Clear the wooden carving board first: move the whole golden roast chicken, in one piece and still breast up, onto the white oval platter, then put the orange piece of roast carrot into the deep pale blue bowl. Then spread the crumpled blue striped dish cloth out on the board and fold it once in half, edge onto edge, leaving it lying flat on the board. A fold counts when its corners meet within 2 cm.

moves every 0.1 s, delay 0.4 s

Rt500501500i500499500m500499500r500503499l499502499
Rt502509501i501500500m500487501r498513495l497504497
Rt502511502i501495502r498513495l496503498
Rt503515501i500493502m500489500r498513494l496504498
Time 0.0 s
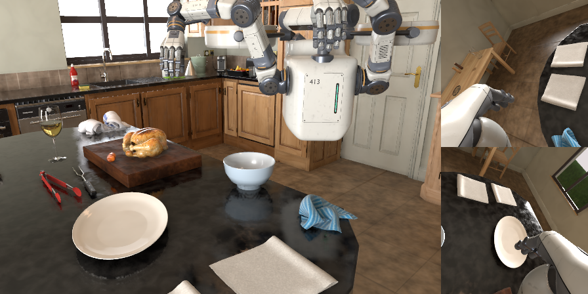C518 R463531561500600500491501400096t515488623i521606624m504606625r487607622l472604602e520484557 L561509485500600501509499600096t515512623i521394624m504394625r487393622l472396602e621491531

Rt502512500i500494501m500494499r499513493
Rm500497499r499512492
Ri500497501r499510494l499504497
Ri500494501l499505496
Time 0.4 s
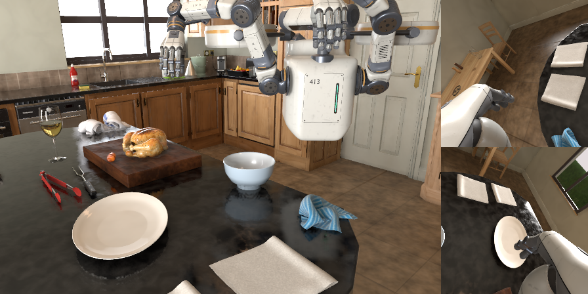C518 R463531561500600501491501400084t517499625i522601626m504594626r486620616l469606601e520484557 L561509485500600501509499600096t515512623i521394624m504394625r487393622l472396602e621491531

Ri500495500
Ri500499500l499504496
Ri500498500l498504496
Ri500496500l498505495
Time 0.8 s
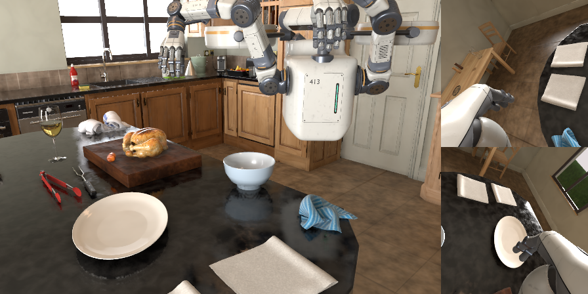C518 R463531561500600501491501400070t518507624i522594627m504591625r484634608l466613596e520484557 L561509485500600501509499600096t515512623i521394624m504394625r487393622l472396602e621491531

Ri500497500l498505495
Ri500497499l499504496
R499501500502500501500i500497499
R498503500504499502500i500496499
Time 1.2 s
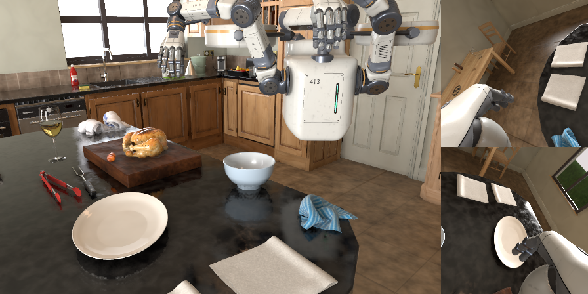C518 R463531561500600501491501400069t518508624i522591627m504591625r484634608l465617592e520484557 L561509485500600501509499600096t515512623i521394624m504394625r487393622l472396602e621491531

R496507500508498504500i499495499
R493510499514497507500
R491513500519496510500
R489515502524494512500i500499500
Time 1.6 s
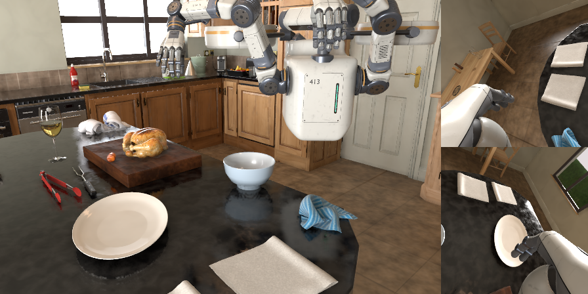C518 R462532562498600505492505400066t518508624i521586626m504591625r484634608l464621588e520484556 L561509485500600501509499600096t515512623i521394624m504394625r487393622l472396602e621491531

R486515503527492513500
R485514504529491513500
R485514505529490512500
R485513505530489511500
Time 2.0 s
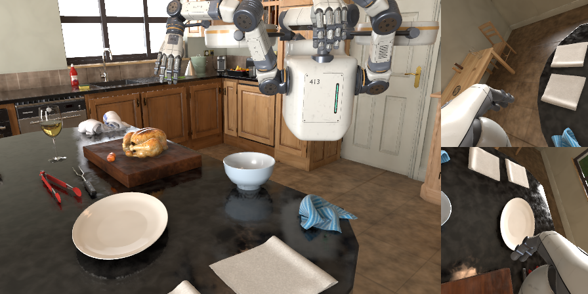C518 R457537563481592535497535406065t518508624i521583625m504591625r484634608l464621588e522489545 L561509485500600501509499600096t515512623i521394624m504394625r487393622l472396602e621491531

R485512505530488510500e510528472
R484512506530488509500
R485512507529487508500
R485513508530487507500
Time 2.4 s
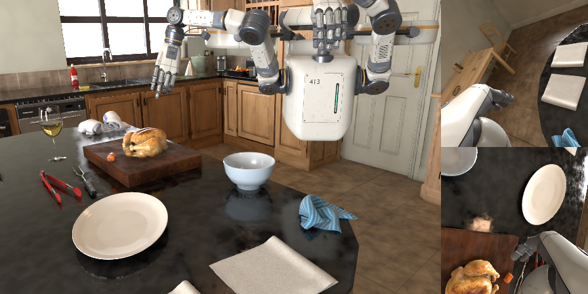C518 R449542567459563566500572431065t518508624i521583625m504591625r484634608l464621588e526500530 L561509485500600501509499600096t515512623i521394624m504394625r487393622l472396602e621491531

R486514508530487506500
R486515508530486505500
R486515510530486504500
R487515511530486503500
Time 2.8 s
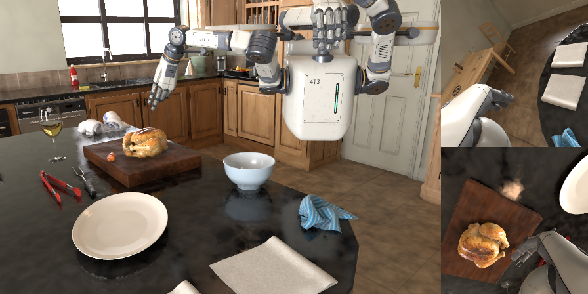C518 R442546570440524576500596470065t518508624i521583625m504591625r484634608l464621588e530515520 L561509485500600501509499600096t515512623i521394624m504394625r487393622l472396602e621491531

R487514511530485501500
R487512512529484500500
R486511512529483499500
R486511512528483498500
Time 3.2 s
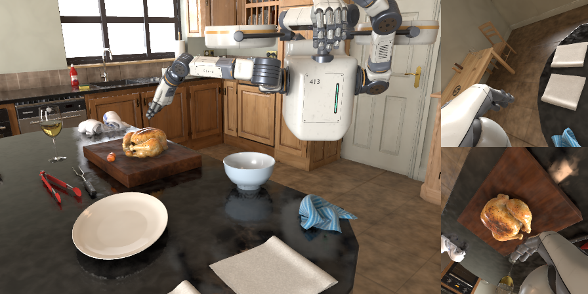C518 R436550574426491566497599510065t518508624i521583625m504591625r484634608l464621588e532532514 L561509485500600501509499600096t515512623i521394624m504394625r487393622l472396602e621491531

R486510511528482497500
R485508510528482495500e476483507
R485507510527481494500e469486511
R485508509526480492500e466492514
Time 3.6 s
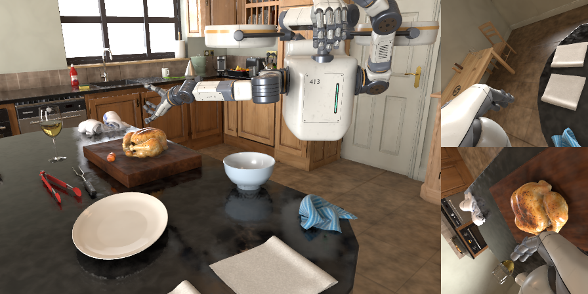C518 R429555578412469537491586551065t518508624i521583625m504591625r484634608l464621588e530540513 L561509485500600501509499600096t515512623i521394624m504394625r487393622l472396602e621491531

R486508508525481490500e469498514
R487508508525481489500e468503517
R488508509524481488500
R489508510524481487500
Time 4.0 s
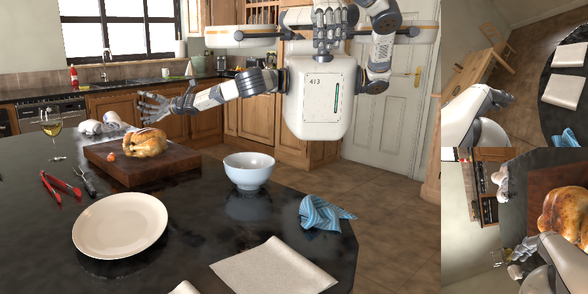C518 R422559581404471497480560578065t518508624i521583625m504591625r484634608l464621588e517535518 L561509485500600501509499600096t515512623i521394624m504394625r487393622l472396602e621491531

R489507509524482486500
R490506508524482484500
R491506507524483483500
R491505506524483483500
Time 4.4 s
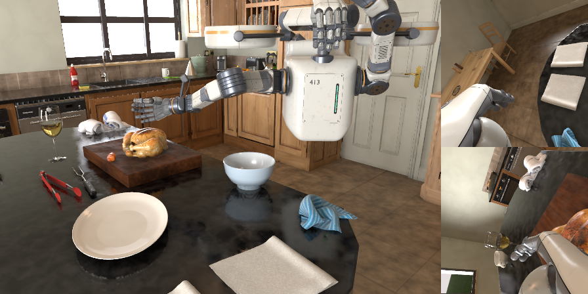C518 R417563584407496463464534587065t518508624i521583625m504591625r484634608l464621588e504538525 L561509485500600501509499600096t515512623i521394624m504394625r487393622l472396602e620491531

R491505505524484483500
R492506503524485482500
R493507502524486481500
R494507503524487481500
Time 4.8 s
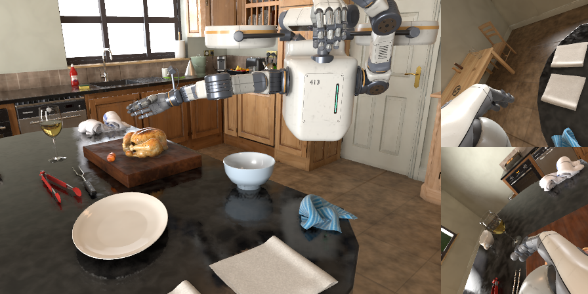C518 R413568587426539445445511583065t518508624i521583625m504591625r484634608l464621588e495541533 L561509485500600501509499600096t515512623i521394624m504394625r487393622l472396602e620491531

R496508504524488481500
R498509505523491480500
R500508506520494482500
R501506507517495485500
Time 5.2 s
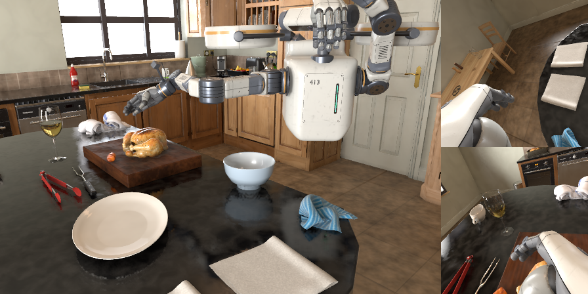C518 R411571588450572452431501573065t518508624i521583625m504591625r484634608l464621588e490545539 L561509485500600501509499600096t515512623i521394624m504394625r487393622l472396602e620491531

R502504506513497489500
R502502504508499493500
R501501502504500497500
hold
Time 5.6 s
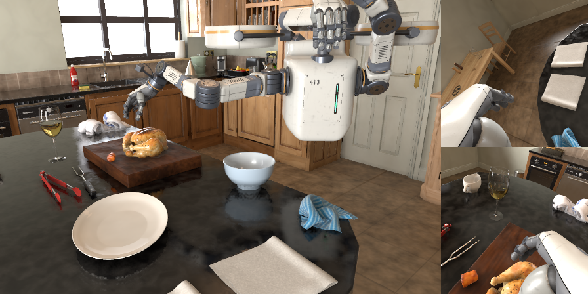C518 R412576592480595476424500564065t518508624i521583625m504591625r484634608l464621588e487548543 L561509485500600501509499600096t515512623i521394624m504394625r487393622l472396602e620491531

hold
R500502499
R500510500
R499520500
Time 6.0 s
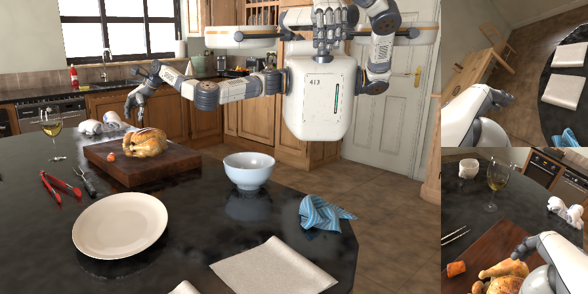C518 R413576593484597482423500564065t518508624i521583625m504591625r484634608l464621588e487550543 L561509485500600501509499600096t515512623i521394624m504394625r487393622l472396602e620491531

R498528500
R498531500500501499500
R499528500
R500523500
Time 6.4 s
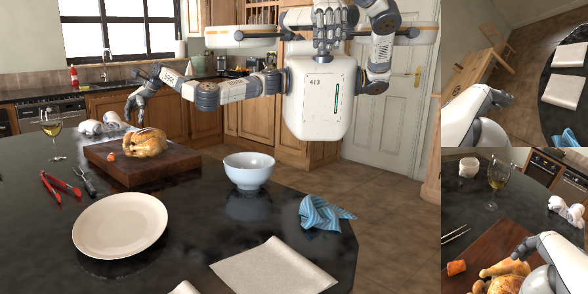C518 R412582593484597481423500564065t518508624i521583625m504591625r484634608l464621588e487551543 L561509485500600501509499600096t515512623i521394624m504394625r487393622l472396602e620491531

R500519500
R500516500
R500509500
Rt500499501m500504501
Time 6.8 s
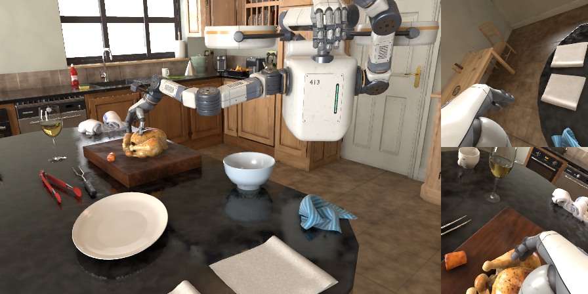C518 R412594593485597481424501565065t518508624i521583625m504591625r484634608l464621588e488555542 L561509485500600501509499600096t515512623i521394624m504394625r487393622l472396602e620491531

Rt501502501m499506501
Rt501505501m498507501
R500504501t501504501m497508501
R505504507499501499500m497509501
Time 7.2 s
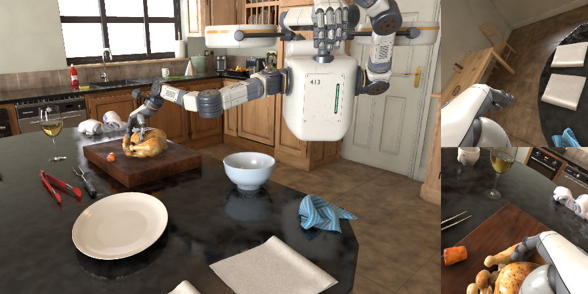C518 R412596593484597482424499565064t519506625i521583625m505588625r484634608l464621588e489556542 L561509485500600501509499600096t515512623i521394624m504394625r487393622l472396602e620491531

R511504513499502499500t500500501
R516504518499503499500t498495500m496508500
R519504519499504498500t497489499m496503501
R519503518499504498500t496486497i500496500m497498501r500501498
R518504517499504498500t498494498i499493501m498493501r500503496
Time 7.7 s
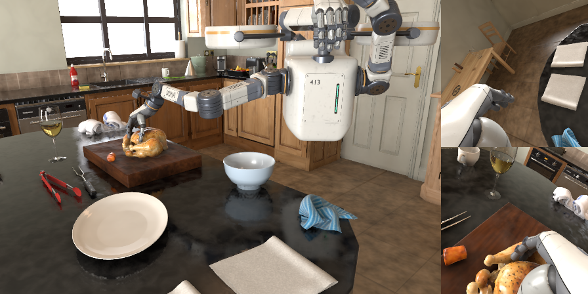C518 R413596595483597482424499565064t521509626i521583625m504593625r484634608l464621588e489556542 L561509484500600501509499600096t515512623i521394624m504394625r487393622l472396602e620491531

R519504518499504498500t499502498i499490500m499490500r500501499
R520504518499504498500t499512498i498489500m499488499r500499501
R519504517499504498500t499513499i498491499m500490499
R519504517499504498500t499513500i498493499m501492499
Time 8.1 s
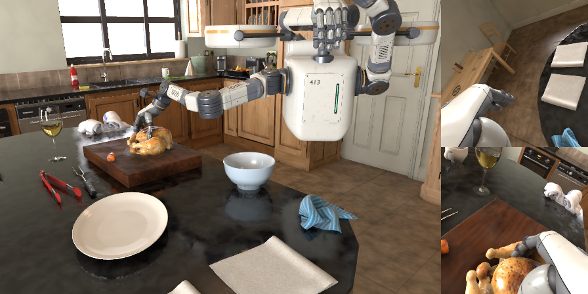C518 R420596602482597483427498569075t519500625i522585625m503594626r484635607l464621588e489556542 L561509485500600501509499600096t515512623i521394624m504394625r487393622l472396602e620491531

R519504518499504498500i498494499m502492499r500499501
R519504518499504498500i498496499m502493499
R518504518499504498500i499497499m502494500
R515503515499503499500m501495500
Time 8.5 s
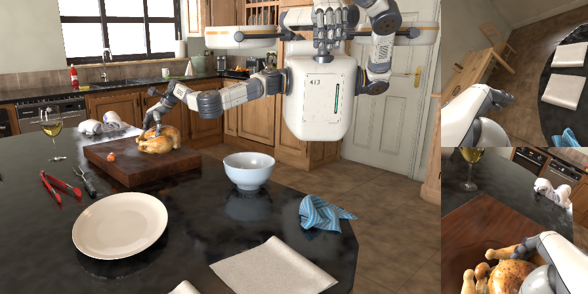C518 R427596609481597485431498572070t519501623i521582626m503590625r484635607l464621588e488557543 L561509485500600501509499600096t515512623i521394624m504394625r487393622l472396602e620491531

R510503510499502499500
Rt496511500i500496500m499495501
R503503502i500495501m497495501
Ri500494501m496495501
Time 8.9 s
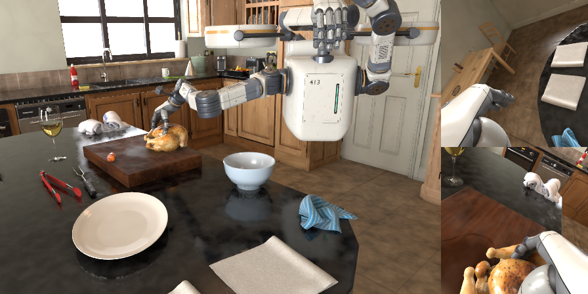C518 R434596616481597485435498576071t521501623i521583625m505590625r484634608l464621588e487556545 L561509485500600501509499600096t515512623i521394624m504394625r487393622l472396602e620491531

Ri499493501m495495501
Ri499492501
Ri498491500m497494500
R505504502499500498500i499491499m499493499
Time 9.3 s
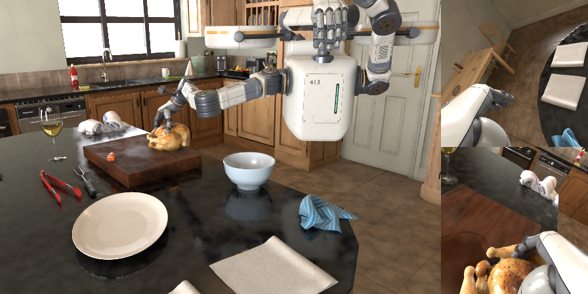C518 R435596617480597485435498576071t522502624i521584625m505591625r484634608l464621588e487556545 L561509484500600501509499600096t515512623i521394624m504394625r487393622l472396602e620491531

R508504503499498498500i499494499m500493499
R510504502499496498500i500496499m502493499
R510504501499496499500i501496499m503492498
R508503501499497499500i501494499m503490498
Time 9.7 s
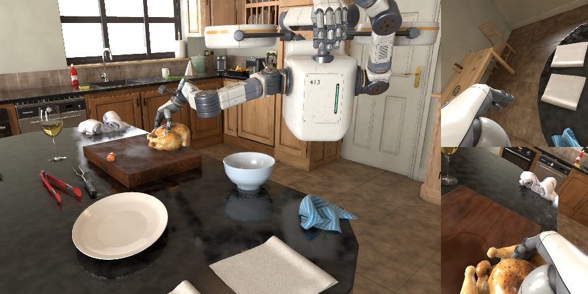C518 R436596617480597485435498576070t522503624i520584626m502592625r484634608l464621588e487556545 L561509485500600501509499600096t515512623i521394624m504394625r487393622l472396602e620491531

Ri501491499m503488499
R503503501i499488500m501488500
Ri498488500m499489501
Ri497488500m497490501
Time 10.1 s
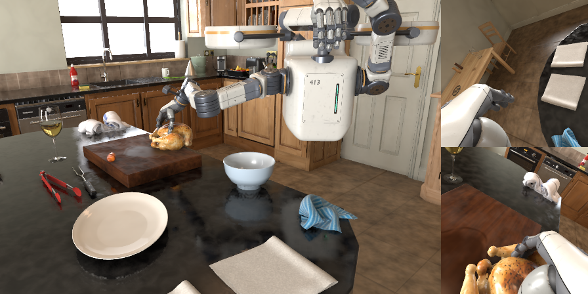C518 R439596617481597484431499572070t523505624i522586625m505593624r484634608l464621588e486556546 L561509485500600501509499600096t515512623i521394624m504394625r487393622l472396602e620491531

R502501500i496488499m495490501
R502493500i496487499m495489500
R501482500499500499500i497487499m496488500
R500470499i500487499m500489499
R499464498i503494500m503496499
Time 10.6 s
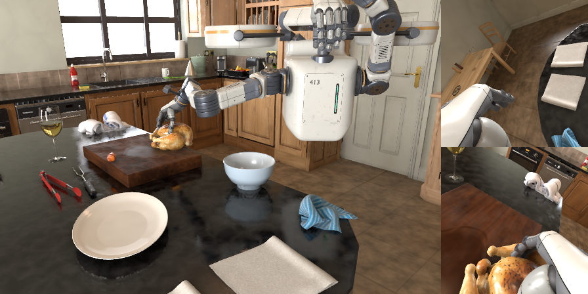C518 R439596618482597484431499572069t522505624i521585625m504592625r484634608l464621588e486556546 L561509485500600501509499600096t515512623i521394624m504394625r487393622l472396602e620491531

R498468499i503506501m504505500
R498478500i502510501m503509500
R499489500
Ri500505500m500505500
